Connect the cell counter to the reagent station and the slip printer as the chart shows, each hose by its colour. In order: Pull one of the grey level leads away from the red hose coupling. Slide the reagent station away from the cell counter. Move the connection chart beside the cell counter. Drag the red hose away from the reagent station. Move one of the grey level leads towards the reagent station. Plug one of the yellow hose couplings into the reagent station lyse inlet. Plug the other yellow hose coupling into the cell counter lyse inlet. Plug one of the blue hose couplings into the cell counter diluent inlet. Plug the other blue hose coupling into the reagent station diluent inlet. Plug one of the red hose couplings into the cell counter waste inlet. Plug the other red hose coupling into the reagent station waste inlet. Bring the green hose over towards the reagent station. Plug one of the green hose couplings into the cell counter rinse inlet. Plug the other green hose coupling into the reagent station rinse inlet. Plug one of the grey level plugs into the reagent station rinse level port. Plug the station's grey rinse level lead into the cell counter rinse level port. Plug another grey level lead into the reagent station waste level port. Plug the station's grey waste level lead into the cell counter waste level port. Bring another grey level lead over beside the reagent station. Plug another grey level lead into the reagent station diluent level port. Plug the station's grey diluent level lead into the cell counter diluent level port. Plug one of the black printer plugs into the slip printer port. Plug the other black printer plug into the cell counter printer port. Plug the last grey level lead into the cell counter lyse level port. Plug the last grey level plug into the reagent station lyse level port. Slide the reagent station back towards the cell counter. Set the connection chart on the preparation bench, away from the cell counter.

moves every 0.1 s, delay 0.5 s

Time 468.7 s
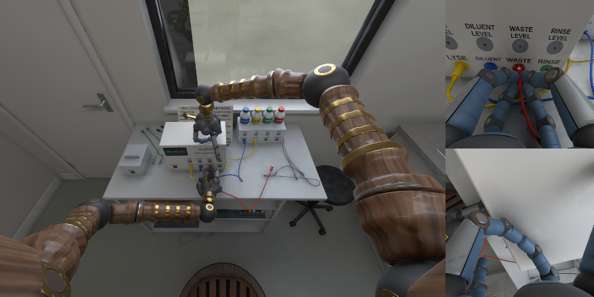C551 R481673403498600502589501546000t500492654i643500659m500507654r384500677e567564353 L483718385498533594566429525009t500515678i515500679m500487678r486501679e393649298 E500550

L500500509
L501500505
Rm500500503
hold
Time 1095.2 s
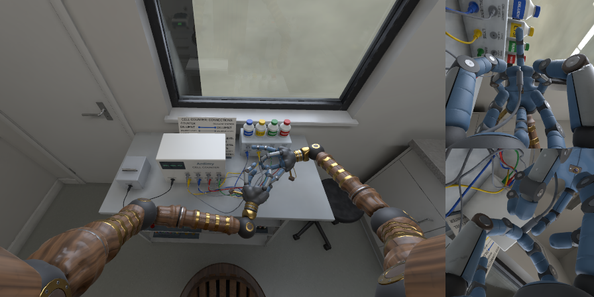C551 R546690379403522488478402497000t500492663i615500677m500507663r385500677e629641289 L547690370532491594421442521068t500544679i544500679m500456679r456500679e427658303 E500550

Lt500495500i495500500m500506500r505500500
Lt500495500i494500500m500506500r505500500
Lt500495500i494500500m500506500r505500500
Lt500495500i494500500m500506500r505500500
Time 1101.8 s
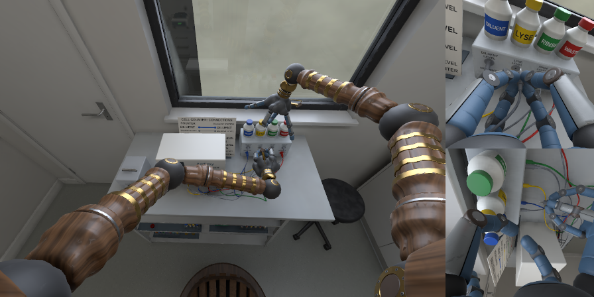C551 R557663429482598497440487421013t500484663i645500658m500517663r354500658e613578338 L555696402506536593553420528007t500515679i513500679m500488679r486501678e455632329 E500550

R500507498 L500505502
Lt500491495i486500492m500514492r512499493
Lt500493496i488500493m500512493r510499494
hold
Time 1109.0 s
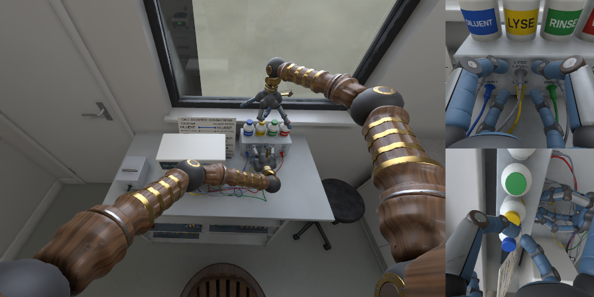C551 R556663438500600500440500420007t500487663i646500658m500514663r354500658e601575344 L556709416498532595570433524061t500540679i540500679m500460679r460500679e471631325 E500550

R497481492500518500500 L505485459501499500500
R498482492500518500500e500489501 L508481461
R497483493500517500500e499490501 L511476465
R498483494500516500500e499493501 L511473469
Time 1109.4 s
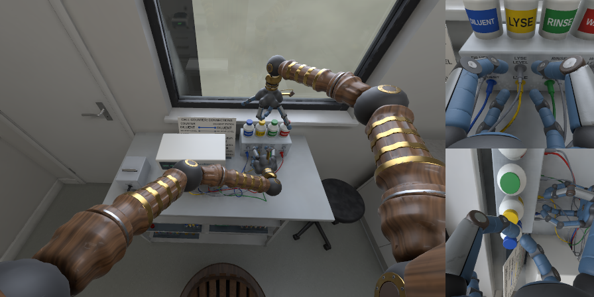C551 R555659436500600500429500430007t500487663i646500657m500514663r354500657e603572343 L556707408499532595570433524061t500540679i540500679m500460679r460500679e467632326 E500550

R498489495499511500500 L510475476
R498495497 L507481482
R498499498 L504489489
L501495496
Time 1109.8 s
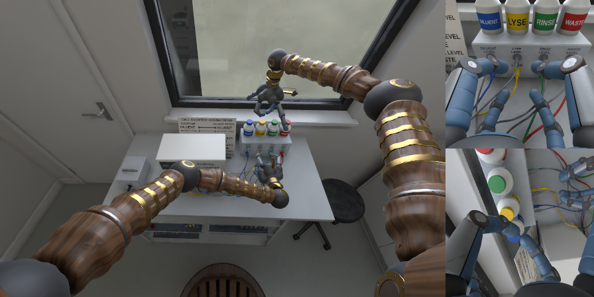C551 R555651434500600501412500452007t500487663i646500657m500514663r354500657e607567343 L560699392498531595570433524061t500540679i540500679m500460679r460500679e466633326 E500550

hold
hold
hold
hold
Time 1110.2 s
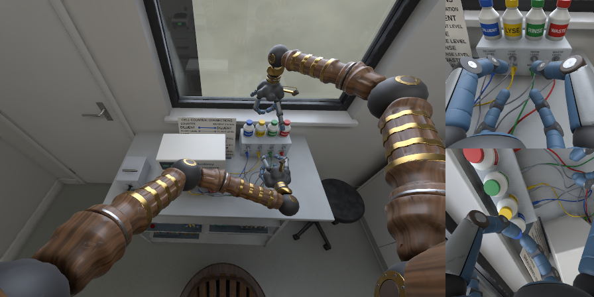C551 R554649433500600500408500461007t500487663i646500657m500514663r354500657e607566342 L563692384498531595570433524061t500540679i540500679m500460679r460500679e468631327 E500550

hold
R499499498 L499499498
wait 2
Rt500500503i501500498m500494500r497500497
Rt500509505i497500502m500493500r502500501
Rt500508505i485500512m500493500r515500512
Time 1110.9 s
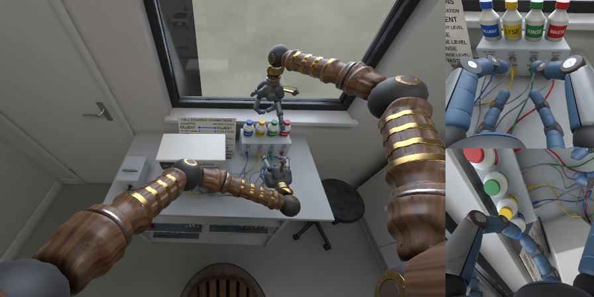C551 R554649432500600500408500460007t500487663i646500657m500514663r354500657e607566342 L563691384498531595570433524061t500540679i540500679m500460679r460500679e468631326 E500550

Rt500508505i485500511m500493500r515500512
Rt500506503i484500511m500493499r516500511
Rt500505502i484500510m500493499r516500510
Rt500504501i483500509m500493499r517500509
Rt500503500i483500508m500493499r517500508
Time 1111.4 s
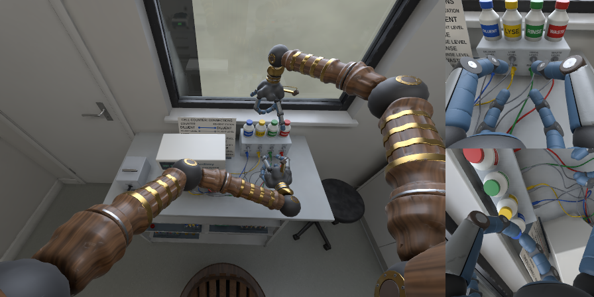C551 R555649432500600500408500460000t500490667i645500658m500509663r354500657e607566342 L563691384498531595570433524061t500540679i540500679m500460679r460500679e468631326 E500550

Ri483500507m500493499r517500508
Rt500503499i482500506m500493499r518500507
Rt500502499i482500506m499493499r518500506
Rt500499502i482500505m499493499r518500505
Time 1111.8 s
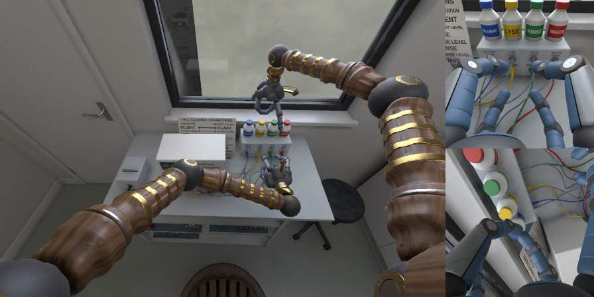C551 R554649432500600500408500460000t500494673i625500672m500509668r374500672e607566342 L563691384498531595570433524061t500540679i540500679m500460679r460500679e468631326 E500550

Rt500497503i476500505m500496502r528500505 L496496498499500499500t500497500i496500500m500504500r503500500
Ri476500504m500498502r526500504 L484484492496498495500t500495500i494500500m500506500r506500500
Ri478500503m500501504r524500503 L471472486493495490500t500495500
R498498498i479500502m500503504r522500502 L465467484491493487500t500495500i494500500m500506500r506500500
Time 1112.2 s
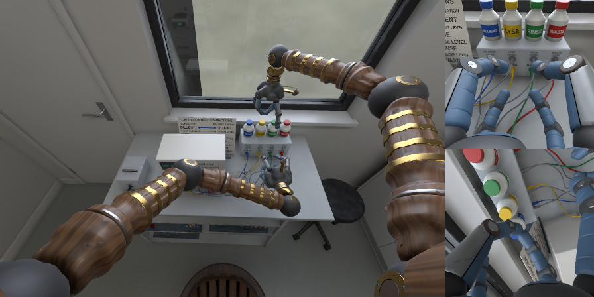C551 R555649432500600500408500460000t500493676i604500681m501508672r395500681e607566342 L563691384498531595570433524061t500540679i540500679m500460679r460500679e468631326 E500550

Ri480500501r521500501 L464466483490493487500t500495500i494500500m500506500r506500500
Ri480500500r521500500 L465466484490493488500t500495500i494500500m500506500r506500500
Ri480500499r521500499 L465468485491492488500t500495500i494500500m500506500r506500500
Ri481500499r521500498 L462470486491492488500t500495500i494500500m500506500r506500500
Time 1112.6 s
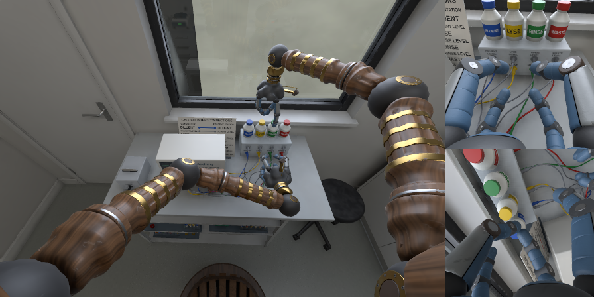C551 R554649432500600500408500460000t500490679i581500686m500507675r420500687e607566342 L560689382498534594568431526055t500538679i537500679m500462679r462500679e464631328 E500550

Rt500502499i481500498r521500497 L459472488491492488500t500495500i494500500m500506500r506500500
Rt500503498i481500497r521500495 L456474491490492488500t500495500i494500500m500506500r506500500
Ri480500496r521500494 L453477492490492487500t500495500i494500499m500507499r506500499
Rt500501500i480500495r520500493 L452481494491493487500t500495500i493500499m500507499r506500499
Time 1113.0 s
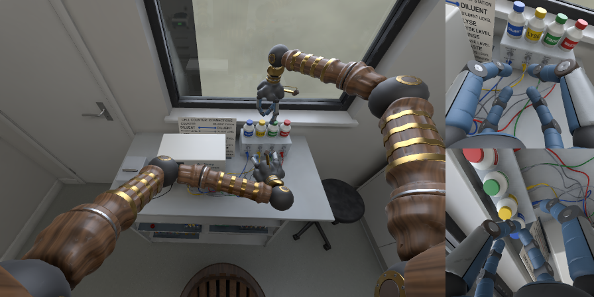C551 R555649432500600500408500460000t500490679i555500688m500510679r448500688e608566342 L544673374497549587548424544041t500531679i530500679m500470679r470500679e442633330 E500550

Rt500498501i481500494r514500495 L452483496491493488500t500495499i494500499m500506499r506500499
L451485498490492488500t500495500i495500500m500505500r505500500
R499500497501501500500 L450487499490492488500t500495500i495500500m500505500r505500500
R496502492501507504500 L450489501490493488500t500496500i495500500m500505500r505500500
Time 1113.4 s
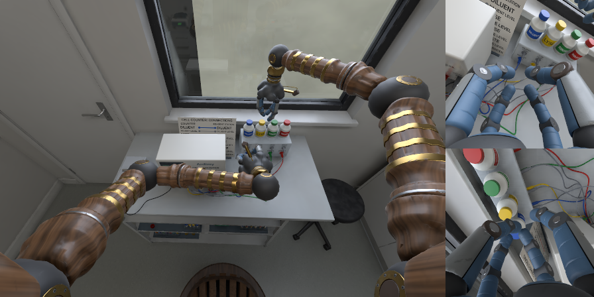C551 R555649432500600500408500460000t500492678i532500686m500510679r473500685e608566342 L526662369499562579528425560028t500525679i523500680m500477680r477500680e423637325 E500550

R493505486501513508500 L450491502490493488500t500495500i495500500m500506500r505500500
R492507483502516510500 L450492503490493488500t500495500i495500500m500506500r505500500e466514462
R491507483501516510500 L450493503491493488500t500495500i494500500m500506500r505500500
R492506484500516510500e519513487 L450495505491493488500t500494500i493500499m500507499r506500499
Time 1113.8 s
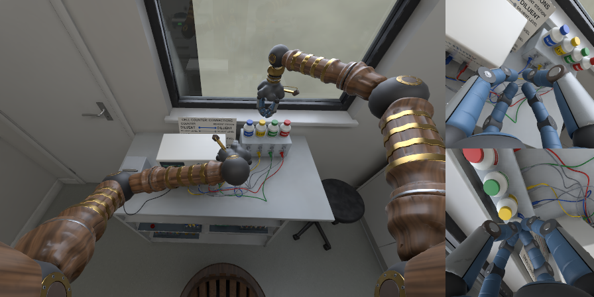C551 R555649432500600500408500460000t500491678i515500681m500510679r486500681e609566342 L506655368504572569507431572015t500518679i517500679m500483679r483500679e404642314 E500550

R492507484500515511500e519513487 L450496507490493488500t500494499m500506498r507500498
R492508484499515511500 L450498508490493488500t500497498i494500497m500506497r505500498
R492508485499515511500 L451499510490493488500t500494497i490500495m500511495r510500496
R491508485498515511500 L451500511490493488500
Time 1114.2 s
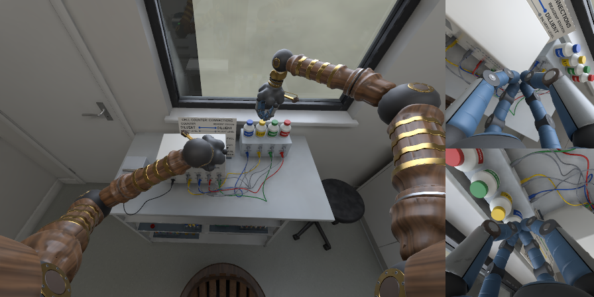C551 R552652427489599504403490479000t500491678i514500681m500510679r486500681e619571337 L485652368513580559487443581006t500513679i512500680m500488680r487500680e388647296 E500550

R491508485497515512500 L451501512490493488500t500493497i490500495m500510495r509500495
R491509485497515512500 L452504514491493487500
R491510487497515511500e511521486 L453506516491493488500
R488512487496514512500e508523487 L454507518491494488500m499509495
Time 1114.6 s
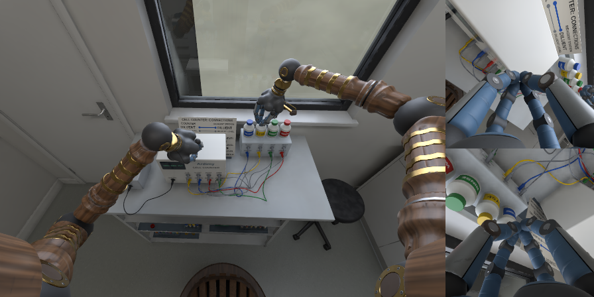C551 R548655421475597507403475502000t500491678i514500681m500510679r486500681e628577330 L464651371523584549469459586004t500512680i511500681m500489681r488500681e380650282 E500550

R486515486495514512500e506526487 L455509520491494488500t500494497i491500495
R484518486495514512500e504529487 L456512521490493488500
R481520486495513512500e502530487 L458513522490493488500r508501495
R480522487494513512500 L459515522491493488500t500495496m500508495
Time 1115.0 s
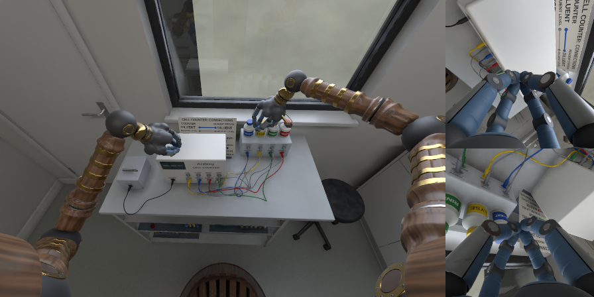C551 R544659415461591511412459525000t500491678i514500681m500510679r486500681e635586323 L443652377535585539454479586002t500512681i511501681m500490681r489500681e376651274 E500550

R480523489494512513500 L460518523491493488500m499508495
R480523490494512513500 L465523523491493488500i492500495
R481524491493512513500 L470529523491492489500r508501496
R480524492492512513500e489533489 L482536520491492489500
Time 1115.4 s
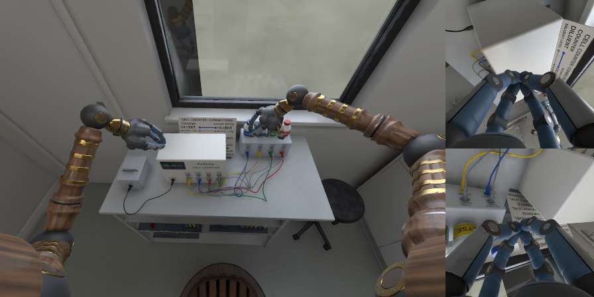C551 R537666410448584514428448546000t500491678i514500681m500510679r486500681e638597317 L424657386548582530444502583002t500512681i511501681m500490681r489500681e372648275 E500550

R480524493492511512500 L495542517491493489500
R480524495493509510500 L506546514491493489500t500495497m499507496r507501496
R481524497495507509500 L512545510492493489500
R483521500496505507500 L515535504493494491500i493499496
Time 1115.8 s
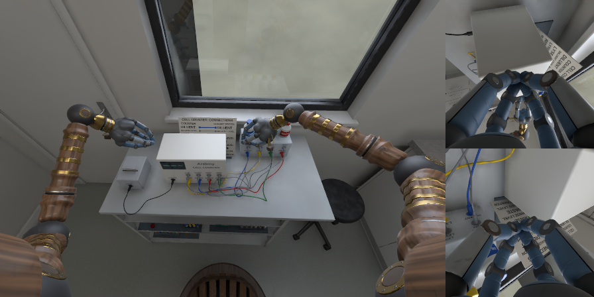C551 R527676406436575517449442564000t500491678i514500681m500510679r486500681e636613310 L407666396561575524439525575003t500512680i510501680m500490681r489501680e371644281 E500550

R487517502497503504500e484515503 L514524500495496494500
R493509501499502502500e490506505 L509511498
R498502499 L504503498500499500500m498507496
hold
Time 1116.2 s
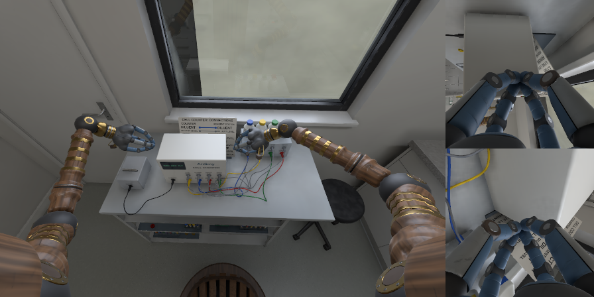C551 R518687403427566519469444577000t500491678i514500681m500510679r486500681e630626306 L406684404572566521439547563003t500512680i511501680m500490680r489501680e377645287 E500550

Lt500496497r507502496
hold
hold
R501499500 Lm499506496r506501496
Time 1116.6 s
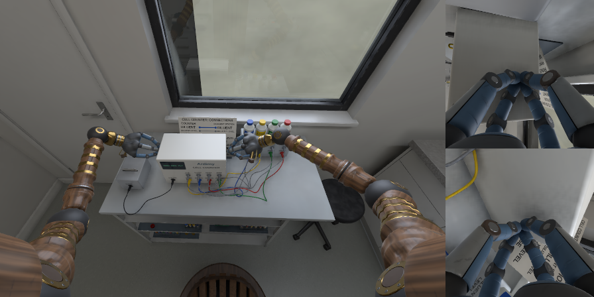C551 R513693404424562520476445580000t500491678i514500681m500510679r486500681e627630306 L410693405577561520440556557003t500512679i511501680m500490680r489501680e380647288 E500550

R502499500 L502498499
L502498499i494500496
hold
Lt500501499i500500499m499500499r500501499
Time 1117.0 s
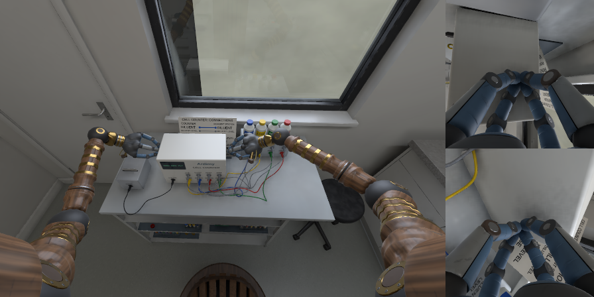C551 R513693404424562520476445580000t500491678i514500681m500510679r486500681e627630306 L410693405576561521440556557004t500513679i510501680m499490680r489502680e380647288 E500550

Lt500498500i499499500m499501500r502501500
R498501499 L503500499t500498500
R493503499 L508502499t500498499m499502499
R490503499 L512503498t500497499i497500499
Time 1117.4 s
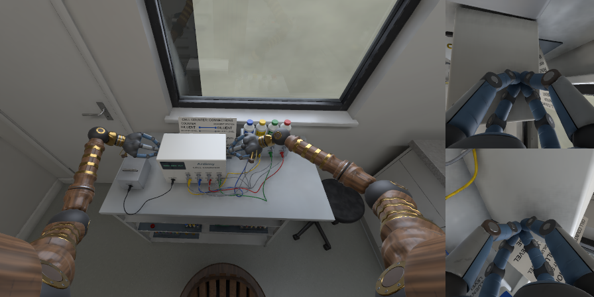C551 R513693405424562520476445580000t500491678i514500681m500510679r486500681e627630306 L411693405576561521440556557004t500513679i511501679m499489680r488502679e380647288 E500550

R491501499501500501500 L511501498499500500500
R492499499i495500498 L509499498m499502499
R491499498i494501497 L510500499t500496498e500499502
R491499497i493503496 L510501498t500496498
R491500496i492504495 L509501496
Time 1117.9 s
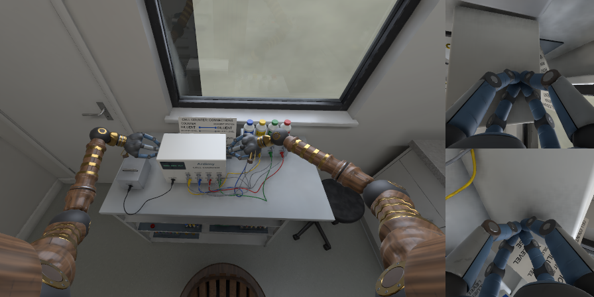C551 R511694405424562520476445580000t500491678i514500681m500510679r486500681e625631307 L413694405576561521440556557005t500514679i512500680m498489680r488502680e381648288 E500550

R491500493i492505495 L508501494500501500500i499499498m498493502
R491500489i492506496 L508501490r499497499
R491499486e500498501 L507501486
R491498483i494502498e501498500 L506500484t500500497i499499498m499491503r500495498
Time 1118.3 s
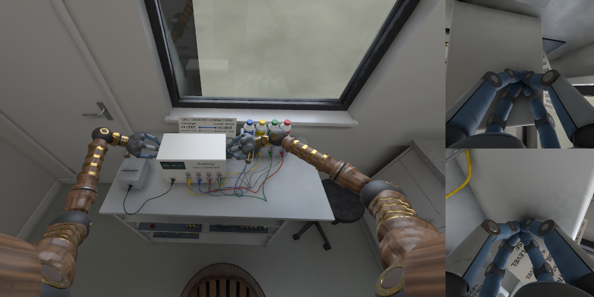C551 R509694405424561521477444579001t500490679i510499679m499511680r486500681e624631307 L414693405576562521439556556001t500514680i513502681m500494677r488505680e381648287 E500550

R493499482i500498501m510494497 L505500484t500498496i495499496m499495501r504496496
R494500482i506493504m518490495 L505500484r505496497
R493500484i512490506m518487492 L504500486t500497498
R493499486i517487507m518485490 L504500488i496499498r504497498
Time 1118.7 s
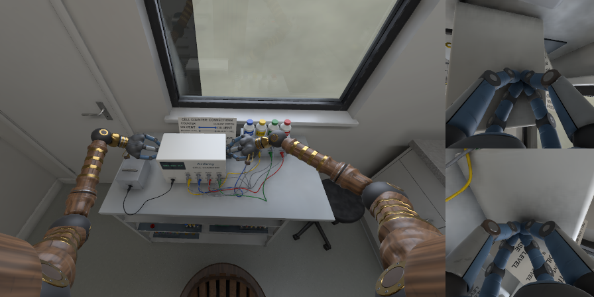C551 R509694402424561521477444580004t500489679i505504676m494513681r486499681e626631305 L415694401576562521439556556001t500515680i513502680m498494675r487506680e381651283 E500550

R492500487i521487508m517485490 L504500490
R492500489i523490508m509494497 L504500492m500494503
R492500491i524496509m503499500 L504501494
Ri526502510m500501501 Lr504498498
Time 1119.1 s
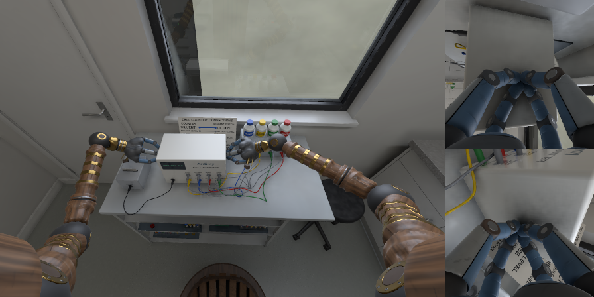C551 R508694397424561522477444579005t500487680i505501677m495511680r486498681e628631303 L415694396576562521439556557001t500515678i512501678m497495674r487505678e382654279 E500550

Ri524507510m500502502
Ri524511510m500503503 L504500497
Ri523514509m500503503 Lm501494502
Ri523516509m502502502 Lr503498498
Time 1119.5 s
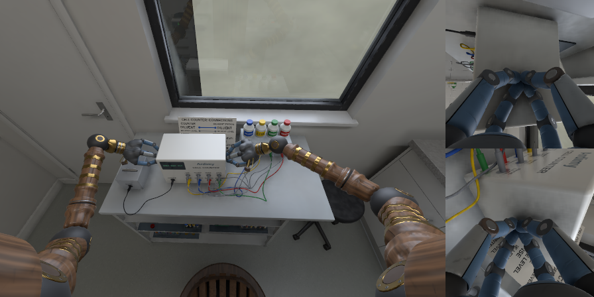C551 R508694394424561522477444580006t500483682i508495677m501508678r488498680e629632301 L414694394576561521440556557001t500515678i512501678m497494674r486505678e383655276 E500550

Ri522517508m504502501
Ri521518508m506501500
Lm501493504
hold
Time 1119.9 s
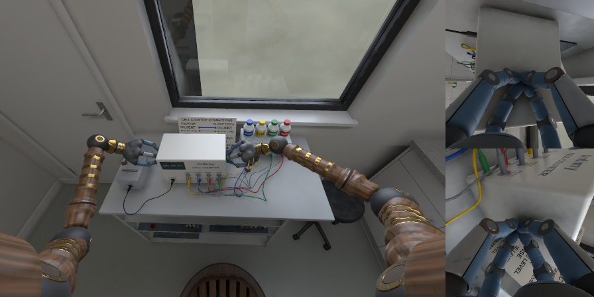C551 R508694394424562521477444580006t500485681i508498677m499510679r487499680e629632301 L414694393576561520440556557000t500515678i512501678m498495674r486505678e383655277 E500550

hold
hold
hold
hold
hold
hold
hold
Lr503499499
hold
hold
Lm501493503
hold
hold
Lt500497499
Li497500498
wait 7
Lr502499499
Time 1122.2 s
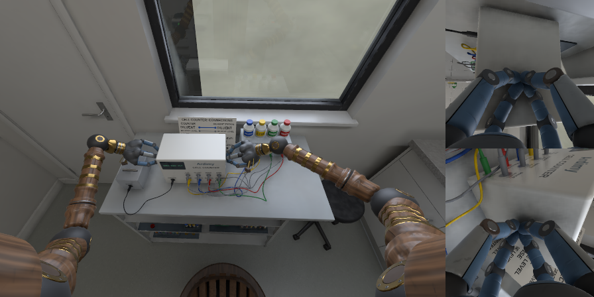C551 R508695393424562521476444580006t500486681i508501677m498512680r487499680e629632301 L414694394576561520440556557000t500514678i512501678m498495672r486505678e382655277 E500550

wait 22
Lt500498499i496499499
hold
Li496499498
hold
hold
R488498499 L507501498
R485498499 L510501498
R484498499 L512501498m501492504
R483498499i504499503m504498499 L513502498
R484499497i507499505m508497498 L513502496
R485500494i511500507m512496498 L512502494r501496500
R486500490i515502508m518497499 L512502490t500497498
R486500486i520503510e497500504 L512502487r501495499
R485500483i526504511m518496499e497501503 L512502486
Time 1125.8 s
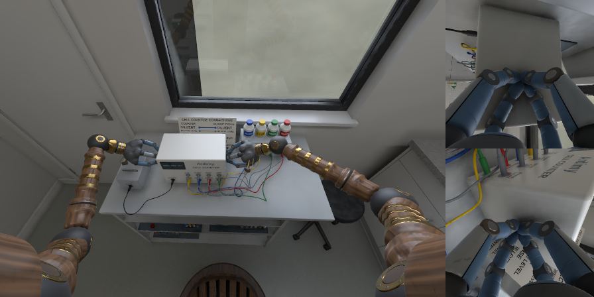C551 R508694394424562521476444580005t500486681i506500676m496511679r487499680e629632301 L415693394576561521439556557000t500515678i513502679m499497671r487507677e383655277 E500550

R485500481 L511501486t500497498
R485499483 L511501488r502494500
R485499487 L511501491
R485500490 Lr502493500
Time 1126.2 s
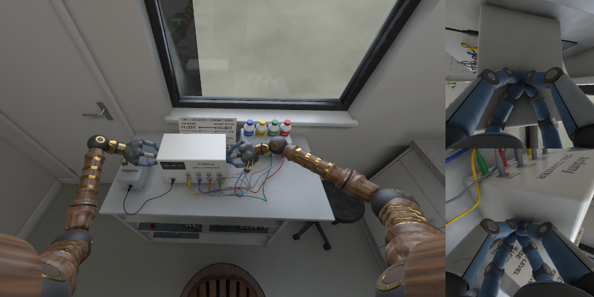C551 R508694392424562522478444580005t500485681i504499676m494511679r486497681e631631300 L416693391576561521439556556000t500516679i513502678m498499670r486508678e384657273 E500550

R485500491499497501500 Li495498498
Lm502488507
hold
hold
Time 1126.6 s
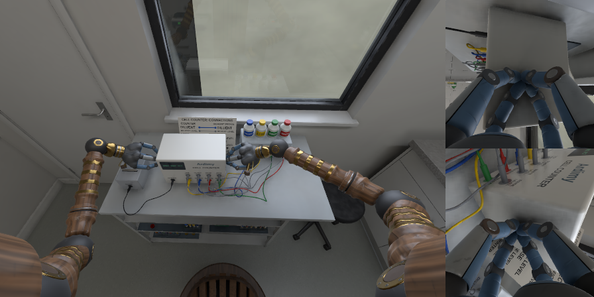C551 R508694389425562523478444580005t500486681i505500676m494511680r486497681e632631298 L416693388576561521439556556000t500516678i512502678m498500669r486509677e385659270 E500550

hold
hold
Lt500497498
Li495497498
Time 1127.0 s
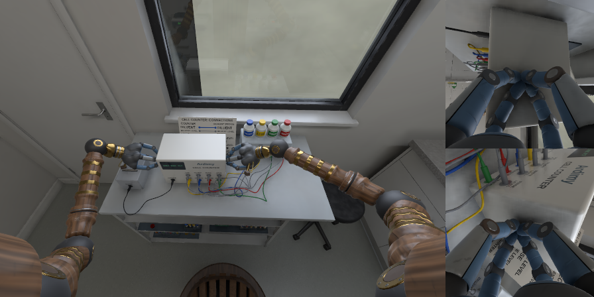C551 R508694389425562522478444580005t500486681i505501676m494511680r486497681e632631298 L415693387576562521439556556000t500517678i512502679m498499670r486509677e386659270 E500550

hold
Lr502492500
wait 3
Lt500498499
hold
hold
R492500493 L504499496r501494499
R500500495 L497497497t500502499i500497498m503484508r497494500
R508499496 L490493498t500511501i510498500m503475509r486494502e490492505
R515497497i501499501m500497498 L484488499t500520501i519500500m502470507r477497502
R522487499501499499500i492500496m494497498e511491495 L485483502i519500501m501475504r479497502
R528477500502498498500m492499499e517484495 L490477505500500501500t500509500m500487501r488498501
R538474501502497498500i493500496e520483492 L493468508499501504500t500502500i506500500m500495500r497499500
R546477503503497498500i496501498e520485488 L495459509498503507500t500499500m499500500
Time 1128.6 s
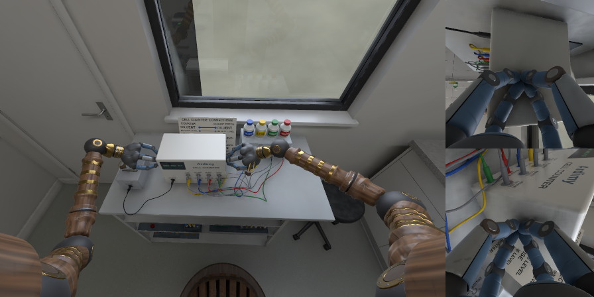C551 R510694389424562521477444580005t500487680i513500680m504512681r488500680e633632297 L414693387576561520440556557004t500517677i513500679m499493673r484504677e383657271 E500550

R550481503503497498500e518486486 L500455510496505511500m500501500r502500500
R550485503503497498500e515489486 L504456510495505513500t500498500
R551488504504497497500e513490487 L509457511496506514500m500502500r502499500
R551491505504497497500e512491488 L514459512496506514500r502499499
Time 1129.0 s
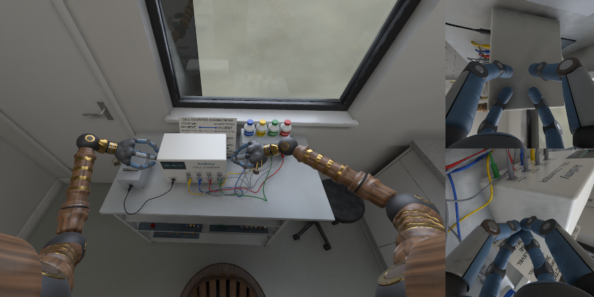C551 R519689389425562521475443578002t500489679i514499681m501510679r487500680e638628295 L409686389576562520439556557049t500535678i531500679m501466679r464501679e380654274 E500550

R552492506503497497500e510492491 L521464515495506514500i499500500
R552493507503497497500e508492493 L527471519495506514500t500499500
R551496509504497497500e506493496 L533479521496506514500r501500500e503453546
R551499511504497497500e503494500 L536487521496505514500e507451546
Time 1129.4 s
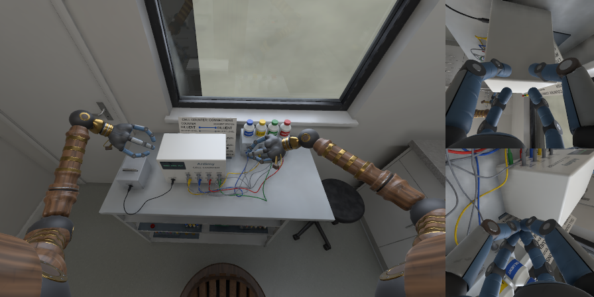C551 R542680391426564521469440574002t500489679i514500681m501511680r487500680e648621286 L408666394565575511434548558048t500534679i532500679m500466679r465501679e369639287 E500550

R549502513504497496500e500495506 L537492522495505513500m500501500r501500500e514450547
R548506516504497496500e498495511 L538495522496506513500r501500500e526455548
R545511520504497496500e494497517 L537497522496506514500e538464547
R543514523505496495500e490498523 L538500522496505514500e547470545
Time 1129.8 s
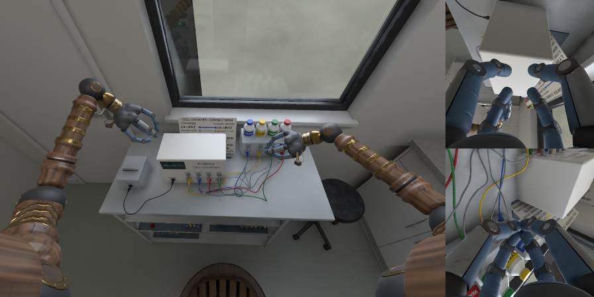C551 R565677394428566522463437569002t500489679i514500681m501511680r487500680e653618281 L418652401547588500430538561045t500533679i532500679m500468679r467500679e368621306 E500550

R541517525505496495500e487498528 L538502523496505514500
R538519525505497495500e485497531 L537504523497506514500
R533517523504497495500 L537506523497505512500
R527513519504498496500 L535507522498503509500
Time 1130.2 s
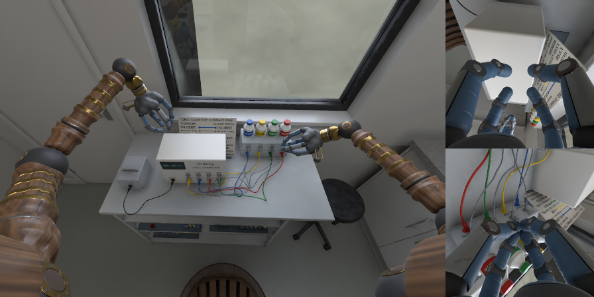C551 R586679401430568522457435563003t500489679i514500681m501511680r487500680e652616284 L433650411527596489429528565044t500532678i532500679m500468679r468500679e378602326 E500550

R514507510502499497500 L528506517500502505500
L520505512
L509503505
R498498498
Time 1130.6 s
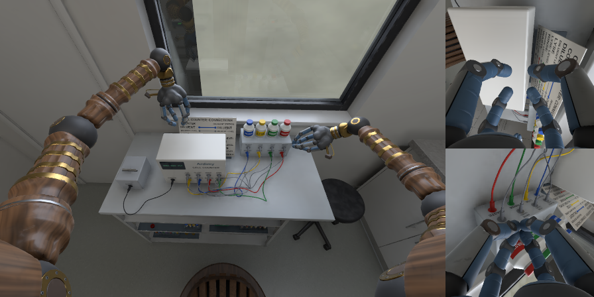C551 R604687412433570523449434555003t500489679i514500681m501511680r487500680e646615295 L449652421506598481430518569044t500532679i532500679m500468679r468500679e402590342 E500550

hold
hold
hold
hold
